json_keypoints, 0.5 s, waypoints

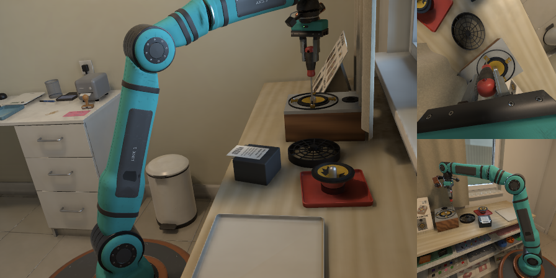R 605 531 299, 0 0 -100, -92 39 0, 31. Camera 740 -870 641, -33 86 -39, 94 30 -13
{"arm": {"points": [605.0, 530.9, 418.8, 628.4, 520.7, 298.7, 581.1, 540.9, 298.8]}}

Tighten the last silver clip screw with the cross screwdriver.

{"arm": {"points": [603.1, 532.5, 415.1, 601.7, 512.0, 295.1, 604.2, 553.6, 295.2]}}
